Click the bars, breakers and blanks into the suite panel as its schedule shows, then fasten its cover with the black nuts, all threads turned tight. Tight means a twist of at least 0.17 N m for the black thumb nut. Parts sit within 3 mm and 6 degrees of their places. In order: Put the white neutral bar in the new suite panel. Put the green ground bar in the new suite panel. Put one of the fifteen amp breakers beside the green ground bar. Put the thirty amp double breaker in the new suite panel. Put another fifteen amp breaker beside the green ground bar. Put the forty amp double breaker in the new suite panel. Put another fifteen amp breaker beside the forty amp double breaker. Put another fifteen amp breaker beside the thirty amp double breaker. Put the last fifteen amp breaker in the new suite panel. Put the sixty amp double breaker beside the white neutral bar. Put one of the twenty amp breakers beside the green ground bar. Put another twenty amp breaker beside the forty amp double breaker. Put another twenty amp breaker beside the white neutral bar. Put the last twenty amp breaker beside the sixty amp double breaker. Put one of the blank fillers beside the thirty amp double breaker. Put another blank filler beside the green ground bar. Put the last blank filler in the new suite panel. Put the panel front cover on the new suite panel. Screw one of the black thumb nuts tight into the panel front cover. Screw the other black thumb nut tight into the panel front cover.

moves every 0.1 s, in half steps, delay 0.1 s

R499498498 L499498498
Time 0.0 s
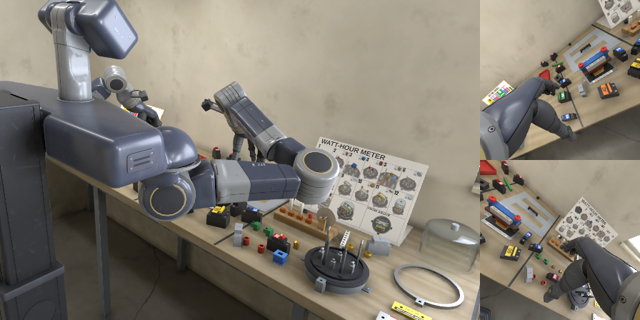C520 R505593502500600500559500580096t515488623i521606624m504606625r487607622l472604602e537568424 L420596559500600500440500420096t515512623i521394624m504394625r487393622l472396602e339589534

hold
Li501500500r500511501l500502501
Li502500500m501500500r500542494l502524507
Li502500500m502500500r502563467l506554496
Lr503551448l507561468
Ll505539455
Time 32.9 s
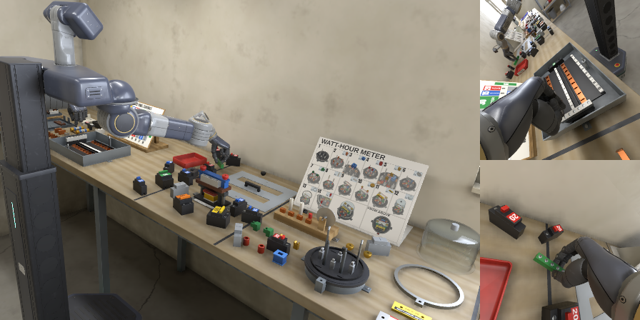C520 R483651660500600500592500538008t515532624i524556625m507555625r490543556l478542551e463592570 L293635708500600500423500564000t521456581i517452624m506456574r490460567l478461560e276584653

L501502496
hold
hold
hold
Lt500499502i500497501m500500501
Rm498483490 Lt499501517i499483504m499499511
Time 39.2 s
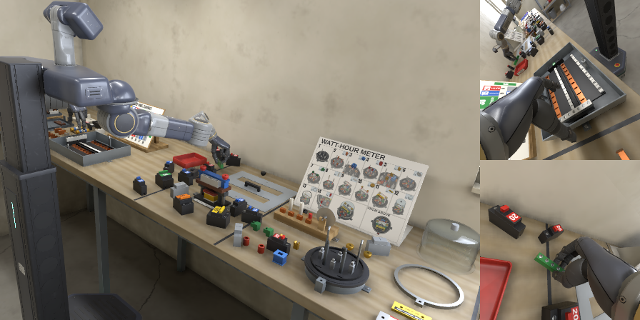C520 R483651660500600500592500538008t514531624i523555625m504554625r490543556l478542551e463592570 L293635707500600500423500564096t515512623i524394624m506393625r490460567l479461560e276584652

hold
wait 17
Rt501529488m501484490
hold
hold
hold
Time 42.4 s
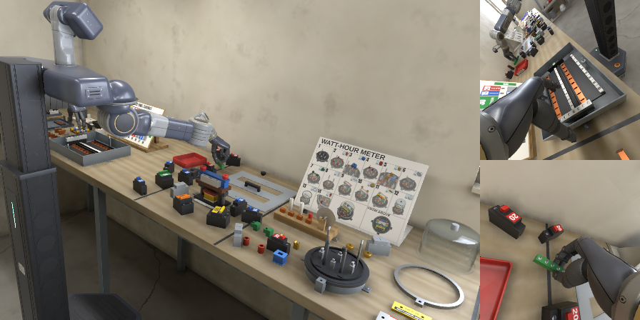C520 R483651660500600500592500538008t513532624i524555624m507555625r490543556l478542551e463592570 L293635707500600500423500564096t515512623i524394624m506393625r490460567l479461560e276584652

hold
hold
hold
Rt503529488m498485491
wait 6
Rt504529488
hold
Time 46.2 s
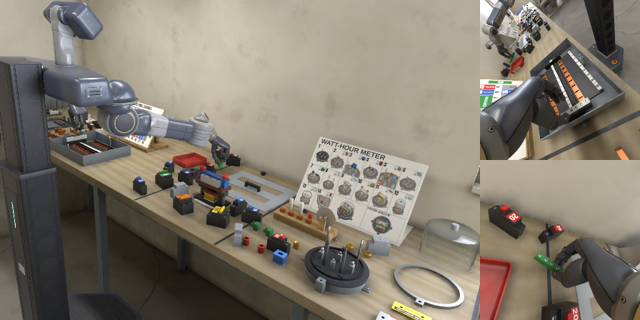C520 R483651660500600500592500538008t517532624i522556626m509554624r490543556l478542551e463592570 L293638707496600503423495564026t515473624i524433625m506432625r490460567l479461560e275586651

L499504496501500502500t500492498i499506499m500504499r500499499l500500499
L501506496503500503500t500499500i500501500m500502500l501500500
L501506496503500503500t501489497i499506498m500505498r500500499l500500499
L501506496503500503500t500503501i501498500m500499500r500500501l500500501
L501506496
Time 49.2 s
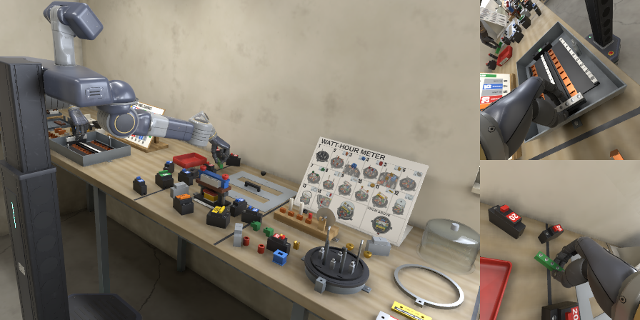C520 R483651660500600500592500538009t516532624i523557625m507554625r490543556l478542551e463592570 L292651707489599509423486562015t515468625i524437626m506438626r490460566l479461560e273591648

Lt500501500i500507500m500505500
Lt500499499i499502499m500501499l500500499
Lt501490497i498503498m500502498r500500499
Lt502482494i498506497m500505497r500500497l501500497
Lt502479492i498509496m500508496
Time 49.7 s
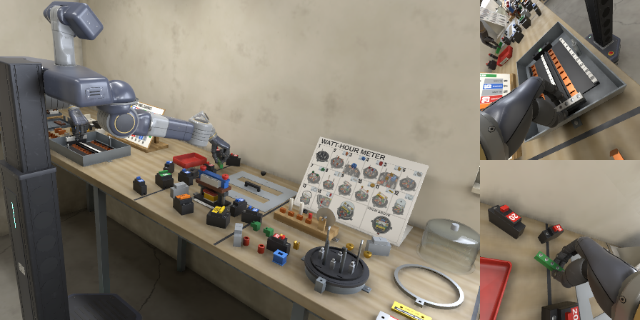C520 R483651660500600500592500538009t516532624i523557625m507554625r490543556l478542551e463592570 L292651707489599509423486562010t515466624i524440626m506440625r490460565l478461559e273591648

L501494496t502481493i499510496r500500497l501499497
Lt502482494r500500497l501500497
L501494496
Lr500500497l500500498
hold
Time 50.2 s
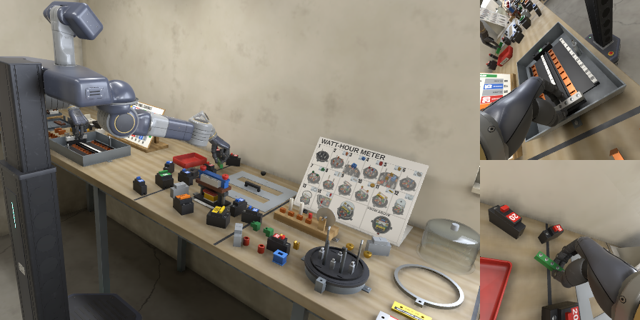C520 R483651660500600500592500538009t516532624i523557625m507554625r490543556l478542551e463592570 L292650707489599509423486562009t515464624i524441625m506440625r490460561l479461555e273591648

Lr500499497l500500498
Rt499528488m497483490
Ll500499498
Lr499499498
hold
hold
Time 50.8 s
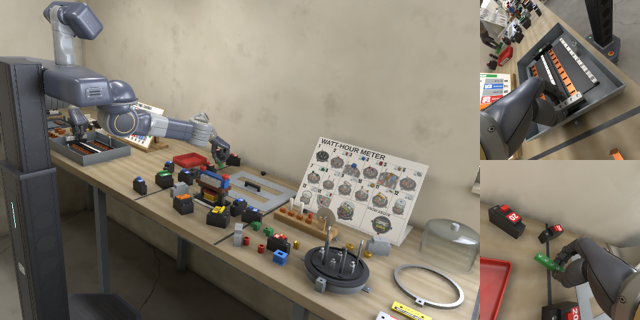C520 R483651660500600500592500538008t516532624i523556625m508555625r490543556l478542551e463592570 L292650707489599509423486562009t515464624i524441625m506440625r490459557l479460552e273591648

Lr500498499l500499499
hold
L500496498
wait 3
L499490496
L499484496
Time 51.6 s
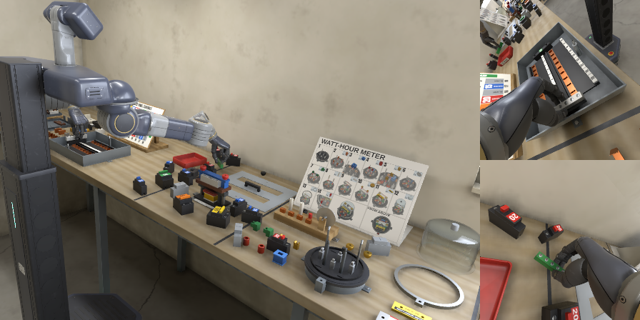C520 R483651660500600500592500538008t516532624i523556625m508555625r490543556l478542551e463592570 L292650707489599508423486562009t515464624i524441625m506440625r490457556l478459551e273590648

L501476496
L501470496
L500468498
L500470498e500480502
L501478496
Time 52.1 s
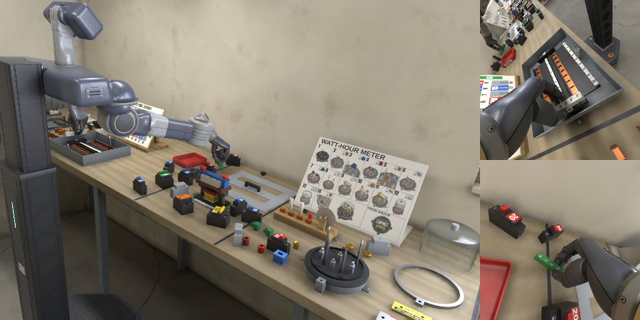C520 R483651660500600500592500538008t516532624i523556625m508555625r490543556l478542551e463592570 L292643707490599509423486562009t515464624i524441625m506440625r490457556l478459551e272588648

Ri499492496 L499484496
hold
hold
hold
hold
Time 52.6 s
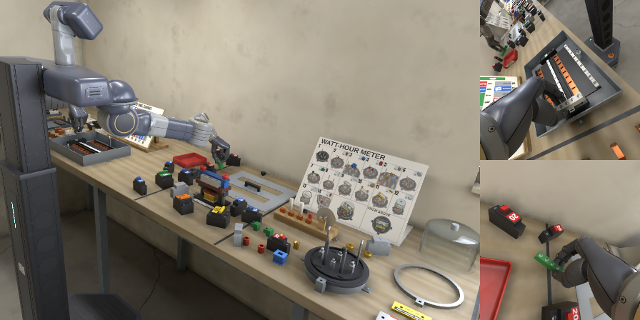C520 R483651660500600500592500538009t516532624i523557625m508555625r490543556l478542551e463592570 L292641707489599509423486562009t515465624i524441625m506440625r490457556l478459551e271586648

hold
Ri499492498m497482489 L499504498494498492500
L496512499489498487500
L498520501489498487500
L500522500494498490500
L499520498497498495500
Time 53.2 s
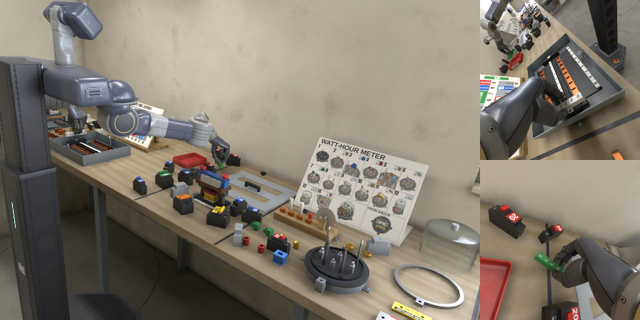C520 R483651660500600500592500538008t516532624i524557626m506555625r490543556l478542551e463592570 L292645708498600501421497562009t515465624i524441625m506440625r490457556l478459551e275587651

L499514496
Rm499483490 L501512496
L501510496
L500508498
Rt500528489m501484491 L499506498
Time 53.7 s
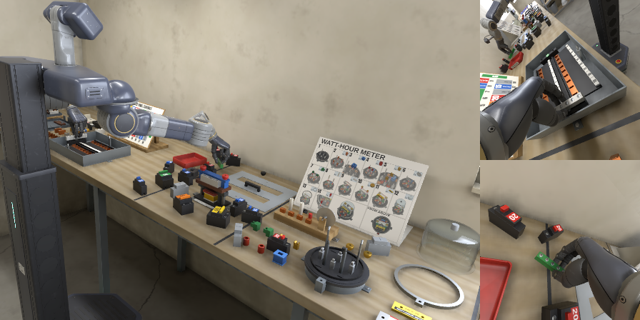C520 R483651660500600500592500538008t515533624i524557626m504554625r490543556l478542551e463592570 L292649708499600500421499561009t515465624i524441625m506440625r490457556l478459551e277590652

L499504496
L501504496
hold
hold
L501502496t503479491i497511496m499510496
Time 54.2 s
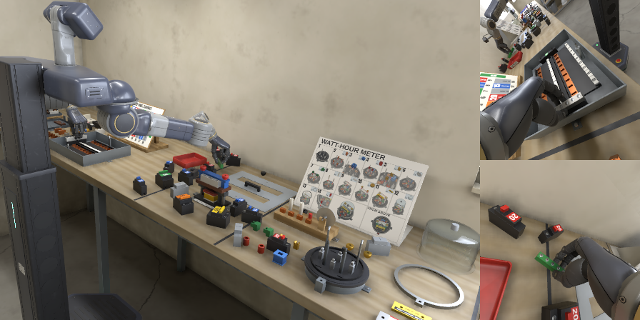C520 R483651660500600500592500538009t514532624i524557626m503555625r490543556l478542551e463592570 L292650708499600501421499561009t515465624i524441625m506440624r490457556l478459551e278590652

L499506496t504475489i497513495m499512495
L499510498t504474489
L500514498
L500516498
L500520498
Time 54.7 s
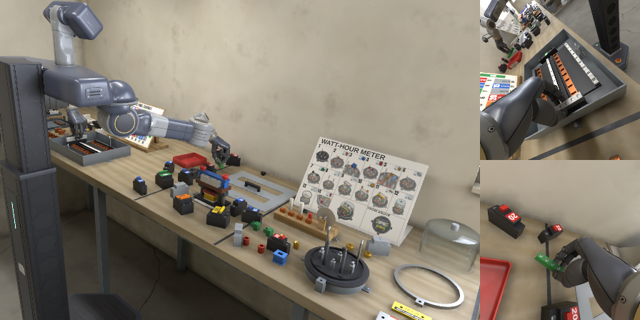C520 R484651660500600500592500538009t514532624i524557626m503555625r490543556l478542551e463592570 L292651708499600501421499561008t515464624i524441625m506441624r490457556l478459551e279591653

hold
Ri498491496
hold
L499518498
Lt504470486i497515494m499513494
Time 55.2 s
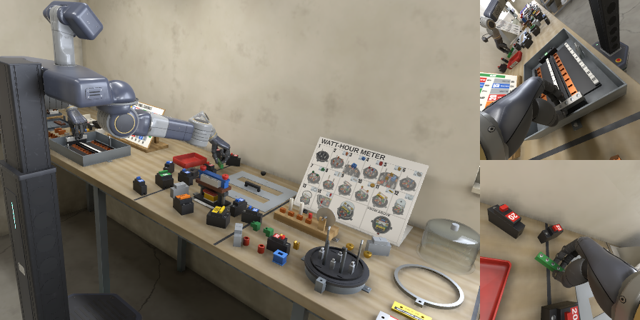C520 R484651660500600500592500538009t514532624i524557625m503555625r490543556l478542551e463592570 L292651708499600501421499561008t515464624i524441625m506441624r490457556l478459551e279591653

L499522498t505464481i497519492m499517492
L499526498t505463480
L499528498i496519492
L499528498
L499528498
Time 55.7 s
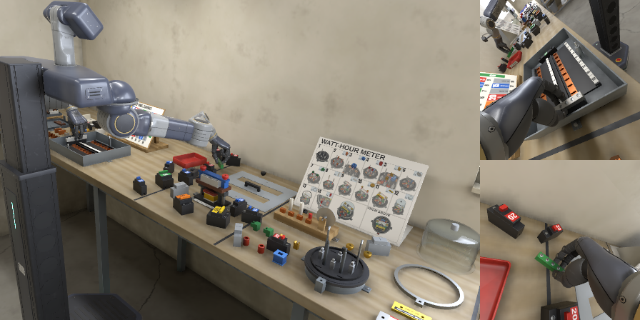C520 R484651659500600500592500538009t514532624i524557625m503555625r490543556l478542551e463592570 L292652708499600501421499561007t516464624i524442625m506442624r490457556l478459551e279591653

hold
hold
L499514498
L499500498
L500494498
L500488498
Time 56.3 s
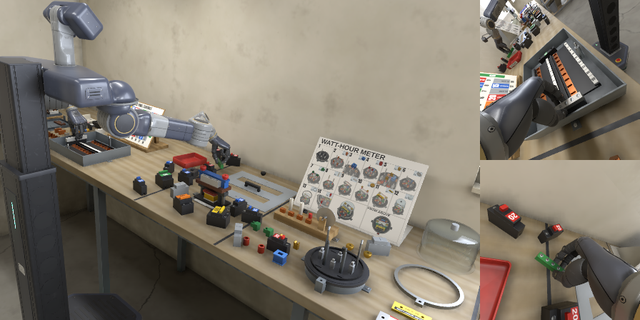C520 R484652660500600500592500538009t514532624i524557625m503555625r490543556l478542551e463592570 L292651707499600501421499561007t515464624i523441625m506441624r490457556l478459551e279591653

Li497520491m499517491
L501488496502500500500
hold
Rt500527489i498490497
hold
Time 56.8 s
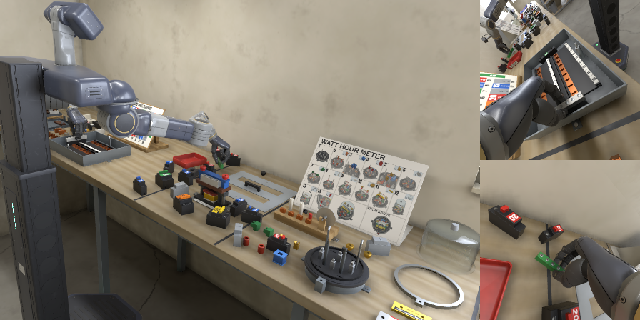C520 R483651660500600500592500538009t514532624i524557625m503555625r490543556l478542551e463592570 L292651708499600501421499561007t516464624i524441625m510441624r490457556l478459551e278591652

hold
R499492496 L499492496t502480492i498510496m496510496
R495486495500498500500 L499494496t501500500i500501500m500501500
R479478495500486500500 Lt500501500i500499500m501499500
R455472497502472500500e515488483 L499492498t500502500i500497500m501497500
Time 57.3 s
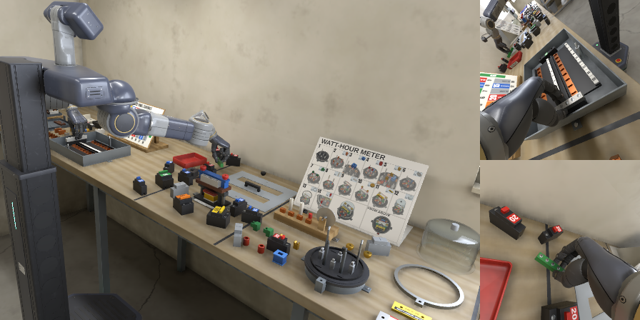C520 R483650660500600500592500539009t514532624i523557626m503555625r490543556l478542551e464591570 L292651708499600501421499561009t516465624i524441625m509441625r490457556l478459551e278591652

R416470497502448499500i498489496e521488472 L499482498t500503499i500496499m501497499
R381470497500426498500e521494468 L503468495t500509500i500492500m500493500r500501502l500501501e494484500
R363474496500414500500e515498473 L518450486500502500500t499517500i500484500m500485500r500504504l501503503e482478491
R357478495500408500500e511496482 L539436475500504500500t499522501i501478501m498479501r500501505l501502505
R359486495500410500500e504498493 L571432456500508500500t499525500i501475500m499476500r500501503
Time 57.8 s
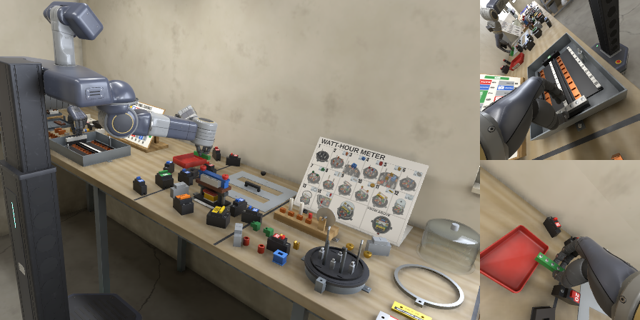C520 R458643660501600501559499581008t514532624i523556626m503555625r490543556l478542551e469589563 L293644707499600501421498562028t516474624i524431625m510431625r490458557l478460552e275588651

R365492497502414500500e494504507 L597434442500512500500t500519500i500483500m497482500r500499505l500500502e472478479
R363498496501412502500e487508519 L614440432498512500500l500499503e479462486
R356500496501408502500e479510534 L624448426499512498500m498496500e492466498
R356498496501410502500e470512546 L629466423499514498500i499499500m499499500r500500502l500500503e508488508
R362498498501414502500e459516556 L631484424499514498500e524504520
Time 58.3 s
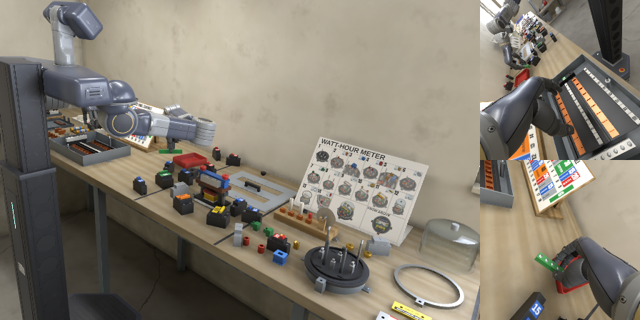C520 R420641659500600502478498598008t514532624i523556626m503555625r490543556l478542551e467589565 L320627692498600501428498569079t515500624i524406626m507406625r490459564l478460558e269581646

R381498499502424500500e455516555 L626494427499514498500r500501501e532508529
R406498497502440500500e455514548 L617498431499512498500r500501501l501500501e537508534
R441498497500462502500 L595500444499510498500e538508530
R470498496500480502500 L571500458499508498500e533508525
R488498497 L544500474
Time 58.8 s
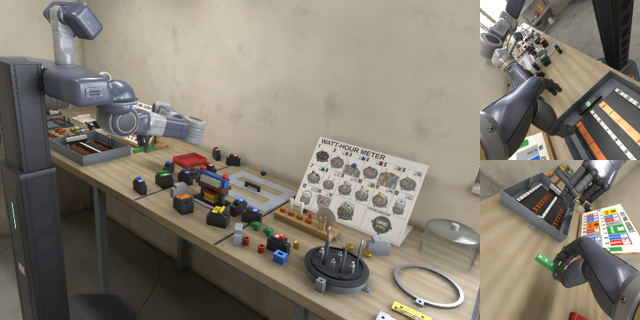C520 R391641659499600502425498567008t514532624i523556626m503555625r490543556l478542551e457592578 L351625674499600500437499578080t515501624i523406626m507406625r490460566l479461560e276581653

R497498497502498500500 L520500487
L506500493
Rt500527489i498489495m501483490
L500498498
hold
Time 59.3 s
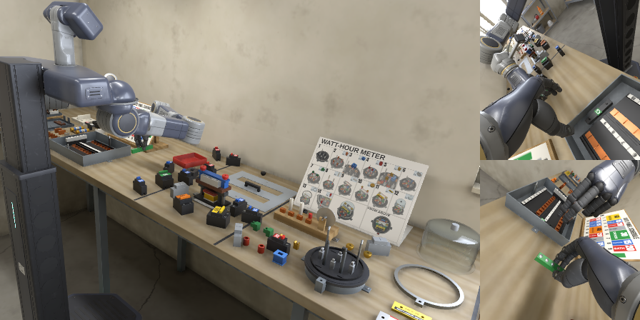C520 R390641659498600502423497564008t514532624i523556625m505555625r490543556l478542551e456593579 L357626670500600500438500579080t515501624i523406626m507406625r490460566l479461560e279582655

Rm498484491
hold
hold
hold
hold
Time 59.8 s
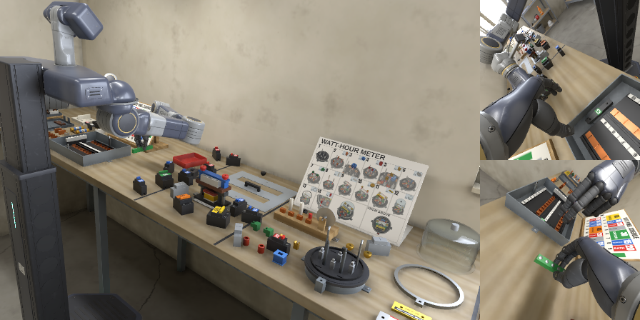C520 R390641659498600502423497564008t512532624i523555625m504555625r490543556l478542551e456593579 L357625670500600500438500579080t515501624i523406626m507406625r490460566l479461560e279582655

R499498496t503528489i499491496m501483490
R500498494
hold
hold
hold
B497505500
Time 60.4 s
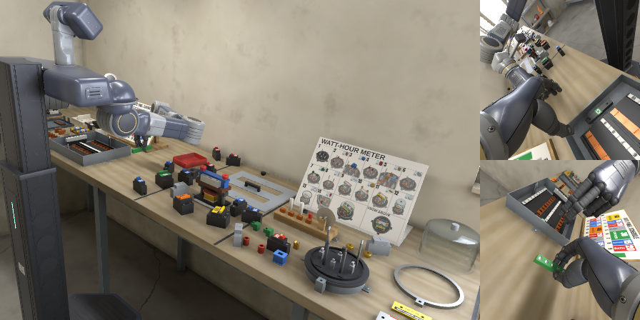C520 R390641658498600502423497564008t513532624i524555624m506555625r490543556l478542551e456593578 L357625670500600500438500579080t515501624i523406626m507406625r490460566l479461560e279582655

B491516501
B483529501
B477539501
Rt504528489i498492497 B472546502
B470550502
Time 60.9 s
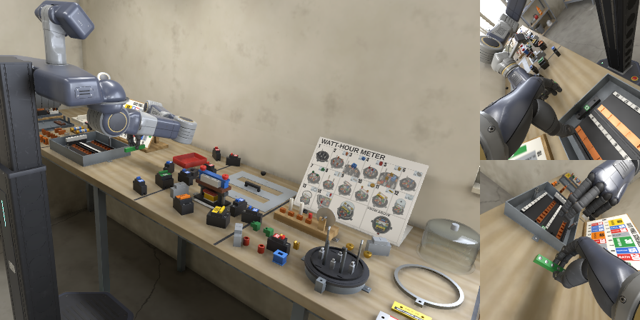C520 R378641660498600502423497564008t513532624i524555624m506555625r490543556l478542551e443593581 L345625672499600500438500579080t515501624i523406626m507406625r490460566l479461560e266582656

B471549502
B474544501
R507500498 B478536501
B485526501
B493513501
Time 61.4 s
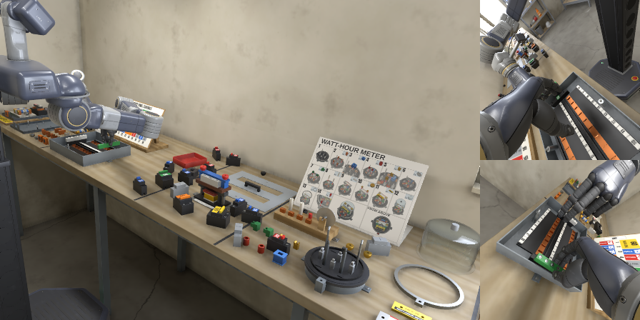C520 R347641665499600502423498563009t514532624i523556625m506555625r490543556l478542551e414593585 L314626677500600500438500578080t515501624i523406626m507406625r490460566l479461560e237582660

hold
hold
hold
hold
hold
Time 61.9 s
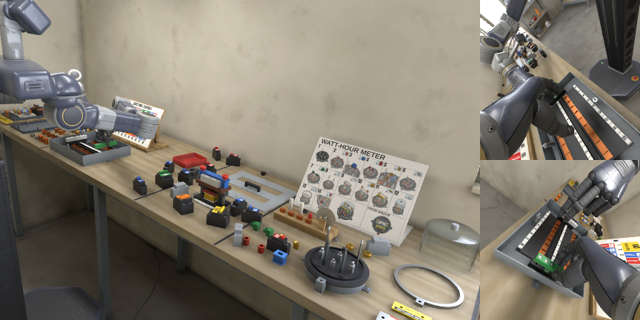C520 R345641665498600502423497563009t514532624i523556625m506555625r490543556l478542551e411593586 L312625677499600500438500578080t515501624i523406626m507406625r490460566l479461560e233582661

hold
hold
hold
hold
hold
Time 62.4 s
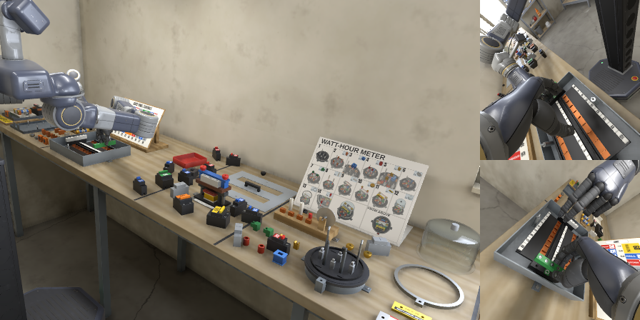C520 R343641665498600502422497563009t514532624i523556625m506555625r490543556l478542551e411593586 L310625677500600500437500578080t515501624i523406626m507406625r490460566l479461560e233582661

Rt504529488i498491496
hold
hold
hold
R498506500500498500500t502527489
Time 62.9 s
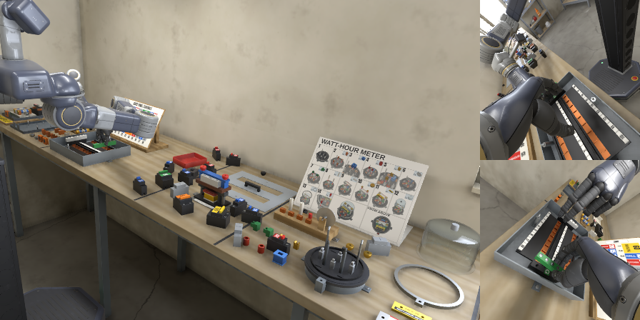C520 R343641665498600502422497563009t516532624i523556625m506554625r490543556l478542551e411593586 L310625677500600500438500578080t515501624i523406626m507406625r490460566l479461560e233582661

R496514501500496500500t501525491i498491497m499485491
R496518501498496500500t501523492i499491497m499486492
R498520500498496500500
R499520498t500522492i499491497m501487493
R501518496i498493497m499488493
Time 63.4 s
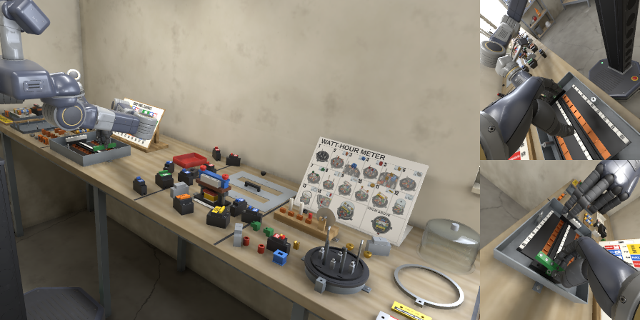C520 R343645666499600501421498561009t516532625i524556625m506554624r490543556l478542551e409595587 L310625677500600500438500578080t515501624i523406626m507406625r490460566l479461560e233582661

R501514496t500522492
R500510498t500521493
R500508498
R500508498
R501508496
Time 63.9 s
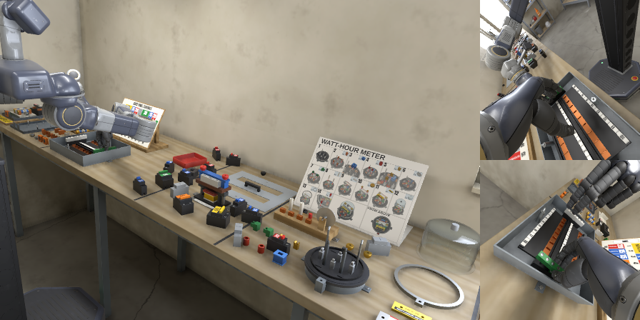C520 R343649666498600501420498561009t515532625i523557625m504554624r490543556l478542551e408597587 L310625677500600500438500578080t515501624i523406626m507406625r490460566l479461560e233582661

R501510496
hold
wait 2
Rt499521493m501489494
hold
hold
